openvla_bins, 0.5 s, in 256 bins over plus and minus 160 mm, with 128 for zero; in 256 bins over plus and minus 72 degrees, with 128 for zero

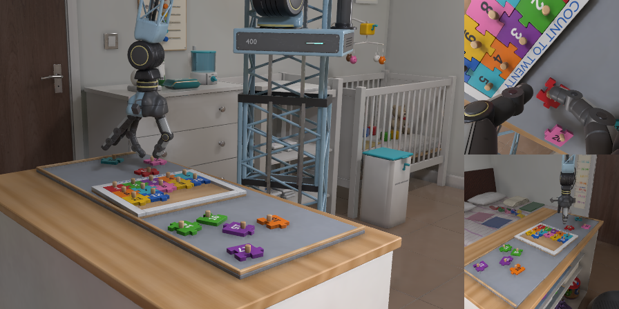R -243 -11 1673, -1 97 23, -96 -7 26, 22, tips 0 -24 176, 30 123 158, 0 21 178, -30 125 157. Base. Camera 480, 1 -97 -24

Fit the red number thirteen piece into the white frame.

122 136 160 128 174 140 36 128 128 128 128 128 128 128 128 128 128 128 128 128 128 128
